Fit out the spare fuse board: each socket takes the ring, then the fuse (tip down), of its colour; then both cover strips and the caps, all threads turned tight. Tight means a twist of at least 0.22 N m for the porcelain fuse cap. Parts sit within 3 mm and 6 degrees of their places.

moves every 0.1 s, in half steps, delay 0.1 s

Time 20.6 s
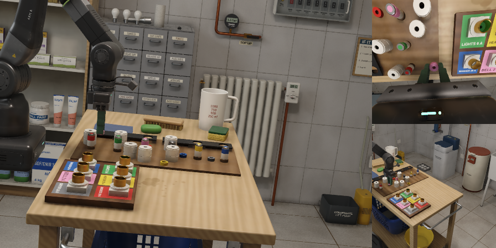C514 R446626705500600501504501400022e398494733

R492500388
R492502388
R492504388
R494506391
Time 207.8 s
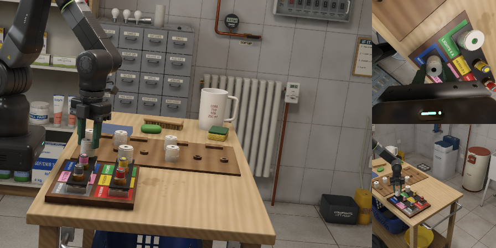C514 R443628675500600500581500441040e403498718

R500506502500608498500
R500506502500610498500
R502506502500610498500
R502506502500608498500
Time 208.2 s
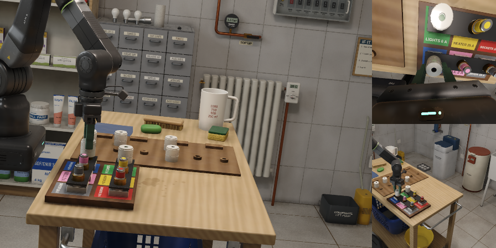C514 R443628675500600500515500401040e403498718

R502506502500608498500
R500506502500610500500
R500506500500610500500
R500506500500608500500
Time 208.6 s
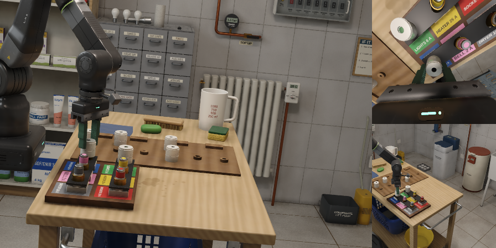C514 R443628675500600500440500420040e403498718

R500506500500608500500
R500506500500610500500
R500506500500610500500
R500506500500608500500
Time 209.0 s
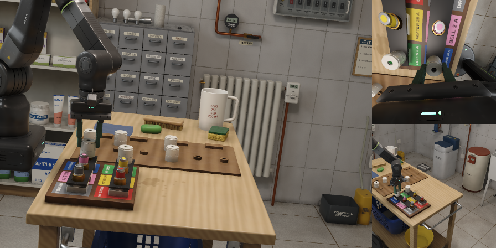C514 R443628676500600500401500487040e403498718

R500506500500608500500
R500506500500610500500
R500506500500610500500
R498506500500608500500
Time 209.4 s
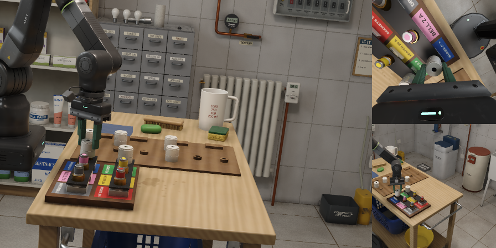C514 R443629676500600500421500561040e403498718

R498506500500608500500
R498506502500606500500
R498506502500596500500
R498506502500580500500
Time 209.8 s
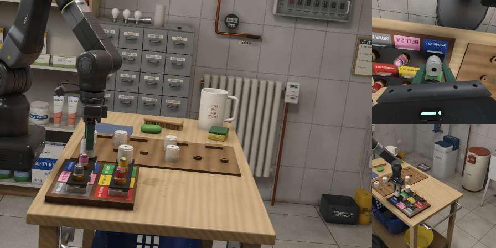C514 R443629675500600500487500599040e403498718

R498504502500548500500
hold
hold
hold
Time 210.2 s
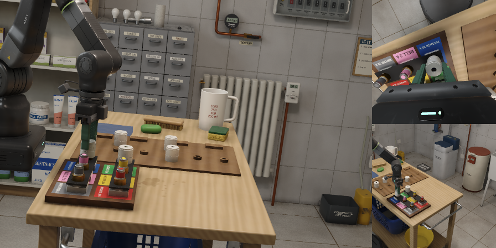C514 R443629675500600500524500597040e403498718

R500498502
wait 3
R498502502500502500510
R498504502500500500500
R498504502500476500500
R498504502500444500500
R498500502500418500500
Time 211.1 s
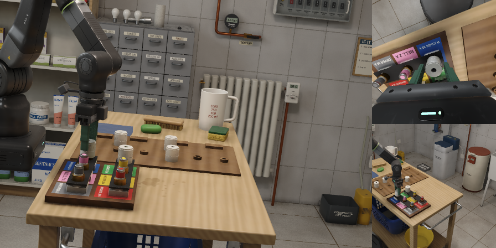C514 R443629675500600500518500598050e404498718

R500498502500402500500
R500498502500396500500
R500498500500396500500
R498498500500398500500
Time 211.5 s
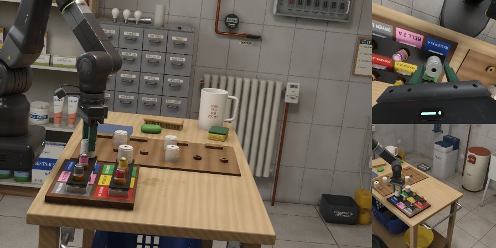C514 R443629676500600500452500588050e404498718

R498498502500396500500
R498500502500396500500
R500500502500396500500
R500498502500396500500
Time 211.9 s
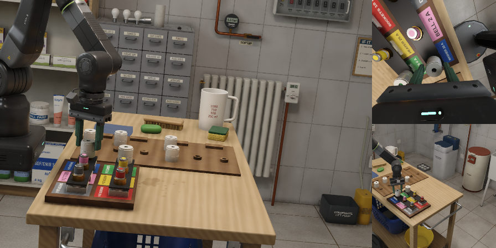C514 R443629675500600500405500530050e404498718

R500498502500396500500
R498498502500396500500
R498500502500396500500
R498498502500396500500
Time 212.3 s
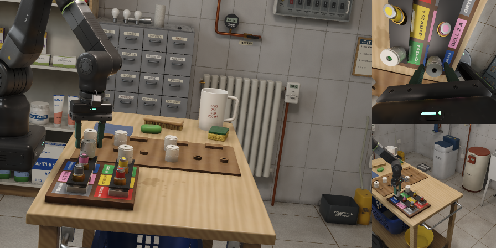C514 R443629675500600500410500456050e404498718

R500498500500396500500
R500498500500398500500
R498500502500398500500
R498500502500396498500
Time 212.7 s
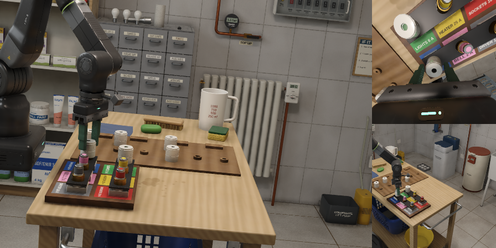C514 R443629675500600500466500406050e404498718

R500498502500396498500
R500498502498396500500
R498498502498396500500
R498498502500396500500
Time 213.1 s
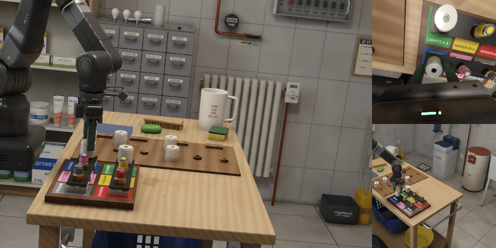C514 R443629675500600500540500409050e403498718

R498498500500398500500
R500500500500408500500
R500500502500426500480
R500498502498458500500
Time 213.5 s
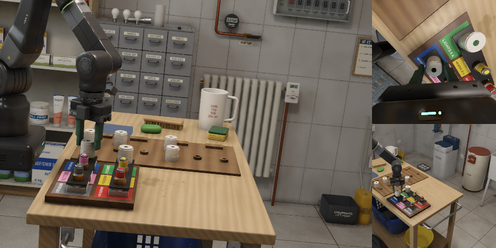C514 R443629675500600500591500459050e404498718

R498498502498488500500
hold
hold
hold
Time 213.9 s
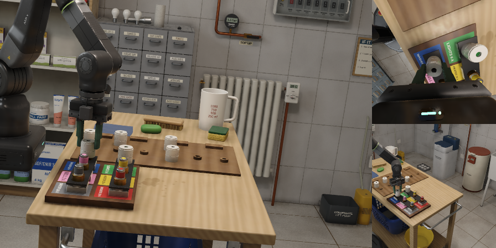C514 R443629675500600500597500476040e403498718

hold
hold
R500500502500530500500
R500500502500562500500
R500500502500584500500
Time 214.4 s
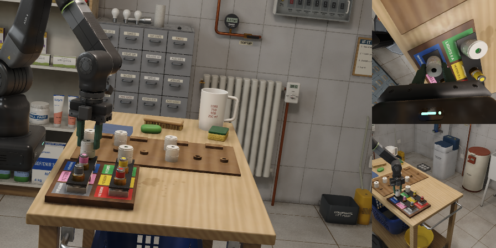C514 R443629675500600500592500462040e403498718

R500500502500596498500
R500500502500602498500
R500500502500604500500
R500500502500604498500
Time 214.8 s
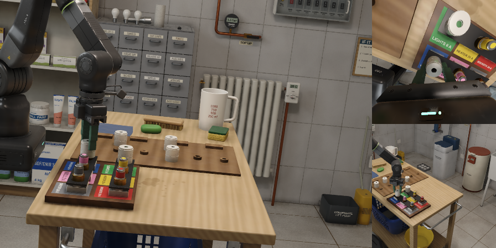C514 R443629675500600500546500411040e404498718

R500500502500602498500
R500500502500602500500
R500500502500604498500
R500500502500604498500
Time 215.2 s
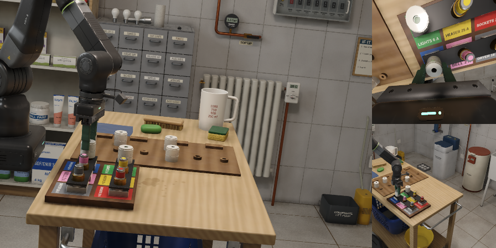C514 R443629675500600500472500404040e404498718

R500500502500604500500
R500500502500604500500
R500500502500602498500
R500500502500602500500
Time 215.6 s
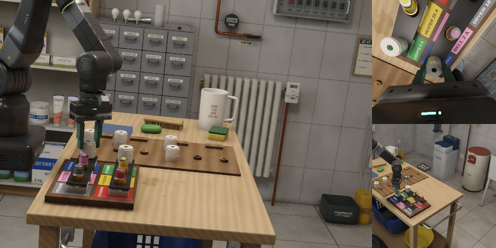C514 R443629675500600500413500450040e404498718

R500500502500604500500
R500500502500604498500
R500500502500604500500
R500500502500602500500
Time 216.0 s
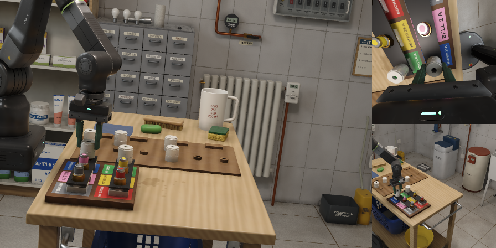C514 R443629675500600500403500523040e404498718

R500500502500602500500
R500500502500604500500
R500500502500604500500
R500500502500604500500
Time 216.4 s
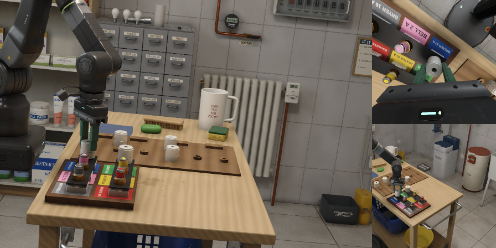C514 R443629675500600500446500584040e404498718

R500500502500602500500
R500500502500590500500
R500500502500574500510
R500500502500546500500
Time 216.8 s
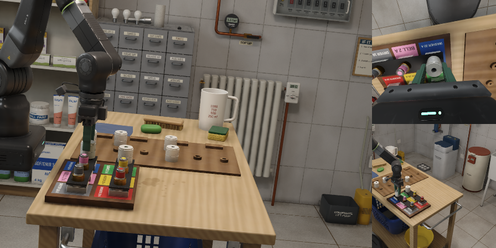C514 R443630675500600500512500599040e404498718

R500500502500514500500
R500500502500476500500
R500500502500442500500
R500498502500416500500
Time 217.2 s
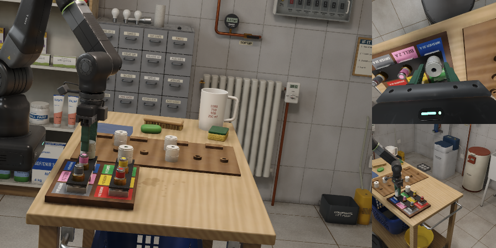C514 R443630675500600500512500599050e404498718

R498498502500402500500
R498498500500398500500
R498498500500396500500
R500500502500396500500
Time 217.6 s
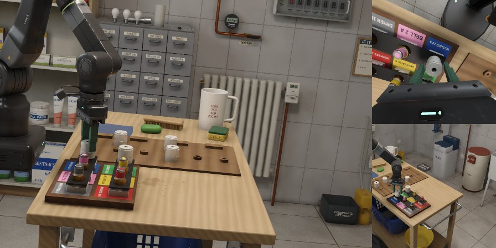C514 R443630675500600500444500583050e404498718

R500500502500396500500
R498500502500396500500
R498498502500396498500
R498498502500396500500
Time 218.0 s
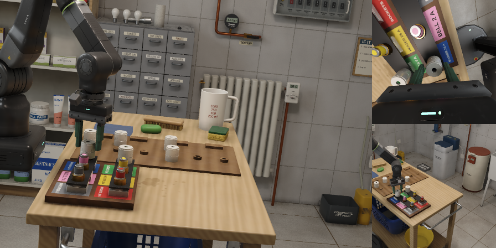C514 R443630675500600500402500521050e404498718

R500498502500396500500
R500500502500396500500
R498500500500396500500
R498498500500396500500
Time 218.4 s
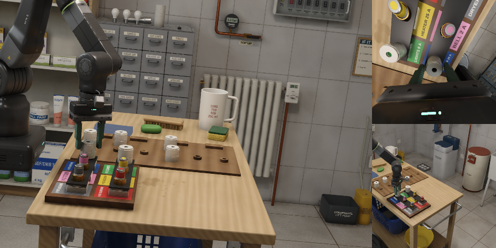C514 R443630676500600500415500447050e404498718

R500498502500396500500
R500498502498396500500
R498500502498396500500
R498500502500396500500
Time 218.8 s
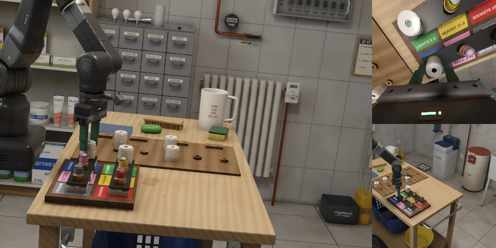C514 R443630675500600500476500403050e404498718

R500500502500396500500
R500498500500396500500
R498498502500396500500
R498498502500396500500
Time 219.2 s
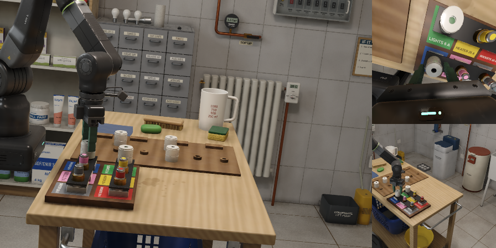C514 R443630675500600500550500413050e404498718

R500500502500398500500
R500500502500410500500
R498498502500426500480
R498498502500458498500
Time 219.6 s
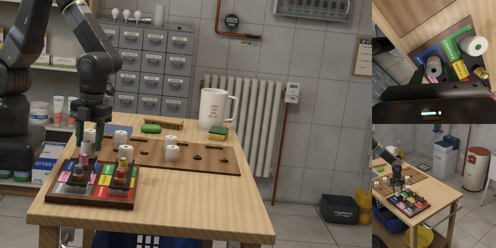C514 R443630676500600500594500466050e404498718

R500498500500488498500
hold
R498500502
hold
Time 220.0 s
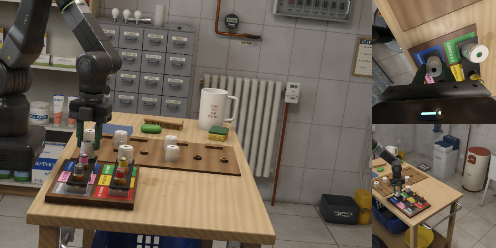C514 R443629675500600501597500476040e404498718

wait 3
R500500502498530500500
R500500502500562500500
R500500502500586500500
R500500502500598500500
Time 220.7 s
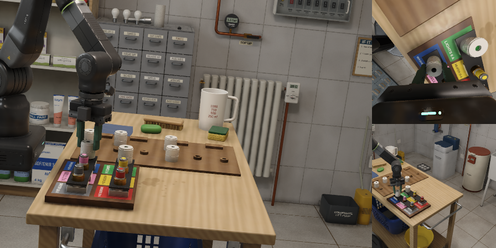C514 R443630675500600500590500456040e404498718

R500500502500602500500
R500500502500602500500
R500500502500604500500
R500500502500604500500
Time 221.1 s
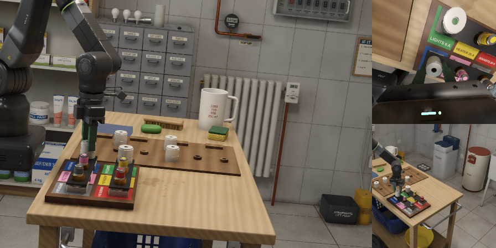C514 R443630675501600500537500407040e404498718

R500500502502604500500
R500500502502604500500
R500500502502604500500
R500500502502604500500
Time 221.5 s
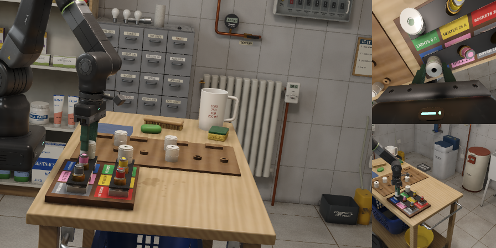C514 R443630675500600500463500407040e404498718

R500500502502602500500
R500500502502602500500
R500500502502604498500
R500500502500604498500
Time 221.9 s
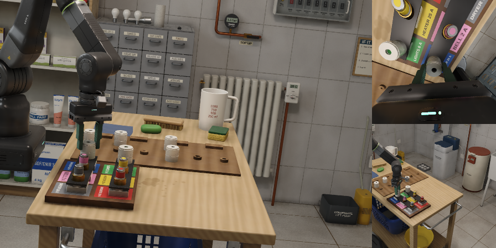C514 R443630675500600500409500458040e404498718

R500500502500604498500
R500500502500604498500
R500500502500604498500
R500500502500604498500
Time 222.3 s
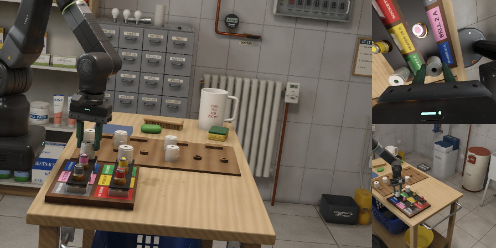C514 R443630675500600500406500533040e404498718

R500500502500604498500
R500500502500604498500
R500500502500604498500
R500500502500600498500
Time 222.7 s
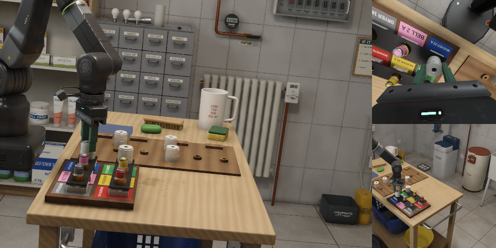C514 R443630675500600500455500589040e404498717

R500500502500590498500
R500500502500576498510
R500500502500546500500
hold
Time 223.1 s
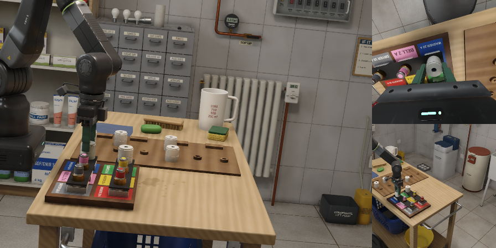C514 R443630675500600500519500598040e404498717

R500500502498476498500
R500500502498442498500
R498498502500416500500
R500498500500402500500
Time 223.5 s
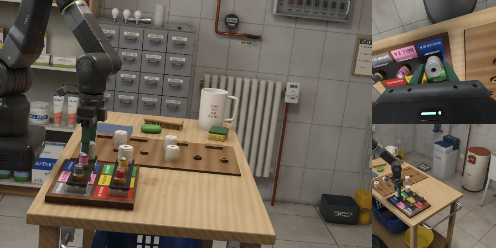C514 R443630676501600500507500600050e404498718

R500498500500398500500
R498498502500396500500
R498500502500396500500
R498500502500396500500
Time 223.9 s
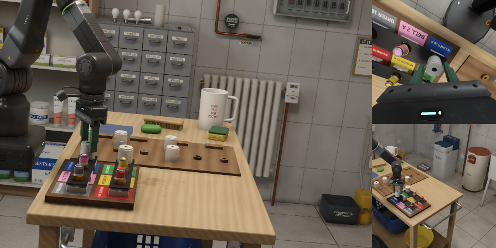C514 R443630675500600500438500578050e404498717

R500500502500396500500
R500498502498396500500
R498498502498398500500
R498498502500398500500
